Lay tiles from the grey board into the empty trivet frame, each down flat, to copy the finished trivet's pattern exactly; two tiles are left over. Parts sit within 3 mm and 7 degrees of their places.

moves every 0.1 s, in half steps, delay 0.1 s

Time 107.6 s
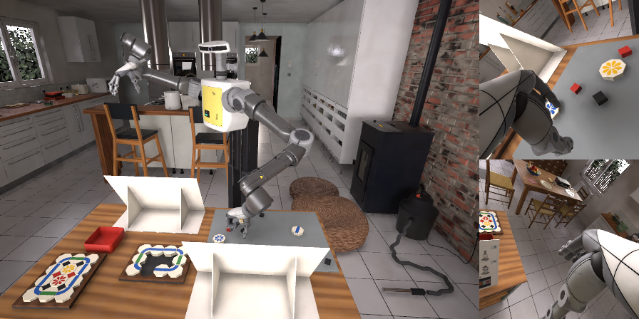C522 R355543582500600500420500439104t509490633i525612635m507613635r489613631e338519671 L503674476497600501576503435036t513486634i516413636m507453580r489457571e569586519

L608498533502522499500e533468521
L608498533502522499500
L608500533501522497500
L609500535499522498500
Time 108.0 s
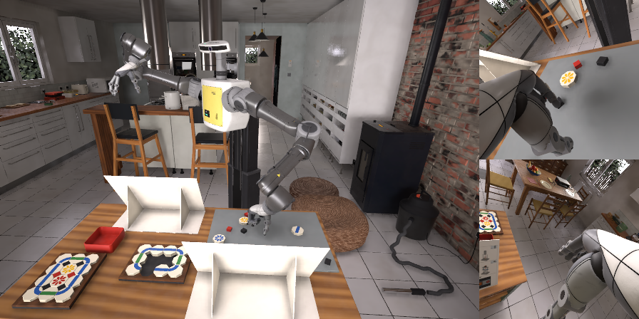C522 R355543582500600500420500439104t509490633i525612635m507613635r489613631e338519671 L526674482497600502565503424036t513486634i516413636m507453580r489457571e577579525

L609498535499522498500
L608500533501522497500e522476521
L606502532501522497500e518478516
L596504530499520498500e517486519
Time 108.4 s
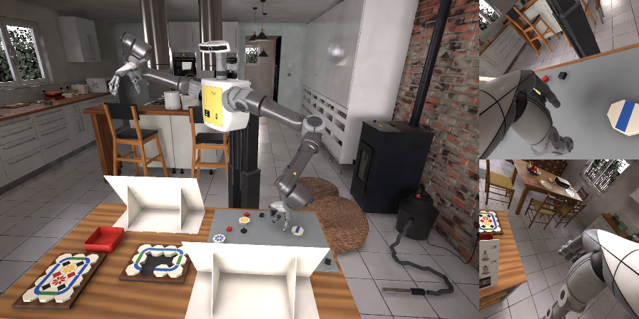C522 R355543582500600500420500439104t509490633i525612635m507613635r489613631e338519671 L549674489498600502551502414036t513486634i516413636m507453580r489457571e583573530

L582510527499516498500e513494514
L562516521499512498500
L541518515499508498500
L521514508500506500500
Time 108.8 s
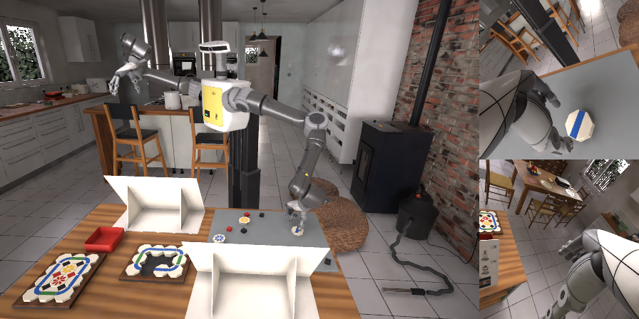C522 R355543582500600500420500439104t509490633i525612635m507613635r489613631e338520671 L565677493499600501542502409036t513486634i516413636m507453580r489457571e586573533

hold
L501500502
hold
hold
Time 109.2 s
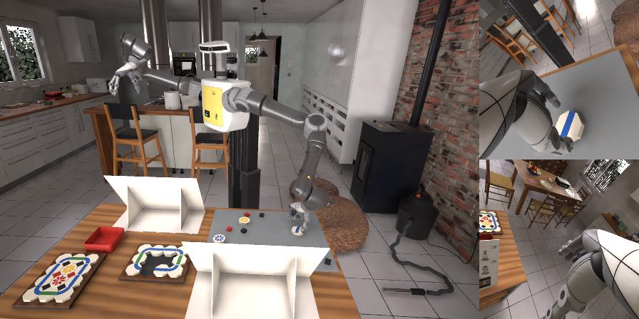C522 R355543582500600500420500439104t509490633i525612635m507613635r489613631e338520671 L567679493499600501540502408036t513486634i516413636m507453580r489457571e585574533

L502512504499498498500
L501526502499496498500
L501526502
L499518503
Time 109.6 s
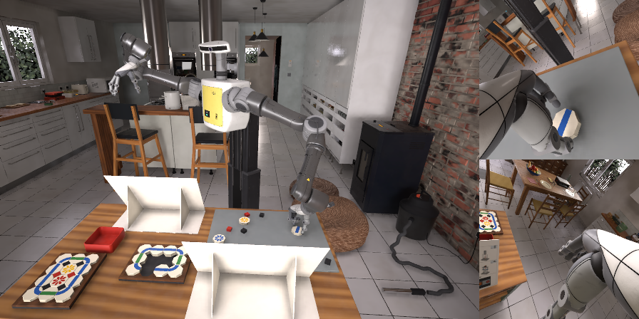C522 R355543582500600500420500439104t509490633i525612635m507613635r489613631e338520671 L567683493499600501542502409036t513486634i516413636m507453580r489457571e584578533

L499508503
hold
hold
hold
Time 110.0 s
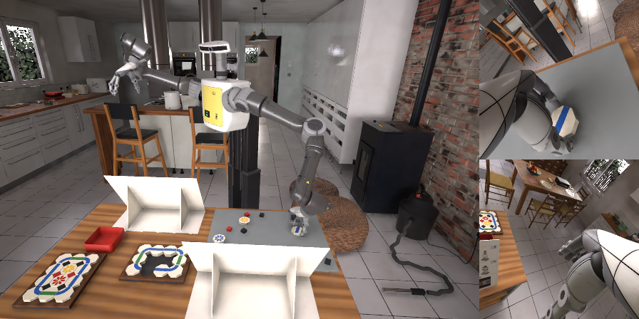C522 R355543582500600500420500439104t509490633i525612635m507613635r489613631e338520671 L567684493500600501542501409036t513486634i516413636m507453580r489457571e584579533

Li500502500
L501498502t501497500i500505500
Lt501493500i500508500
Lt502490500i500505500
Lt499501500i500502500
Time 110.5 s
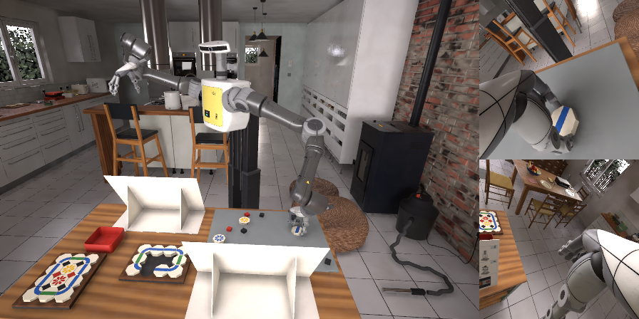C522 R355543582500600500420500439104t509490633i525612635m507613635r489613631e338520671 L567685493500600501542501409031t513483634i516418636m507453580r489457571e584579533

Lt500497499i501507499m500500499r500500499
L502496504t500494499i501510498m500500496r500500497
L499480503t500492499i501508499
L493462499500498500500t501490499i501509499m500500497r500500497
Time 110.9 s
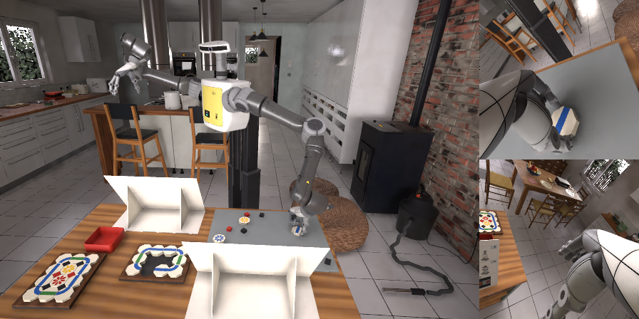C522 R355543582500600500420500439104t509490633i525612635m507613635r489613631e338520671 L567684494500600501542501409031t513484634i516420635m507453577r489456569e584578534

L467454488500488500500t501490499m500500497r500500497
L435456476501476502500t501490499m500500497r500500497
L413468466503468501500t500490499m500500497r500500497e485496476
L402482460503464501500t500490499m500500497r500499497e477510473
